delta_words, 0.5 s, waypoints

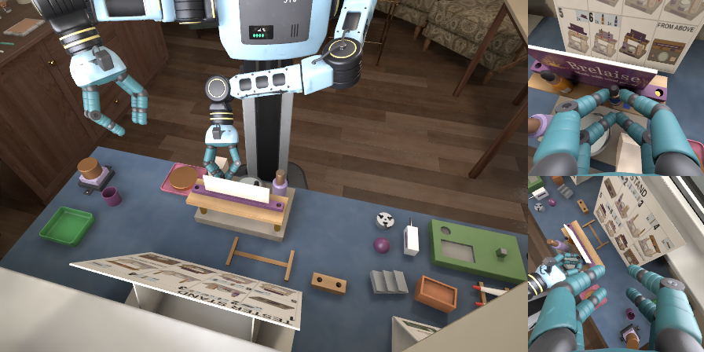R -262 389 451, 29 90 -33, -72 -2 -69, 28, tips 19 -22 131, 19 22 131, -19 22 131, -19 -22 131. L -109 630 515, 1 74 -68, -100 3 2, 8, tips 19 10 130, 19 -14 131, -19 -5 130, -19 5 130. Base. Camera 792, 0 77 63, 100 0 0

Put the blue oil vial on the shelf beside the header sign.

R near 1 tipaway 0 close 1t500500500i500500500m500500500r500500500 L up 8 away 3 cw 1 open 16t500511500i500490501m500487501r500514501 B500500500
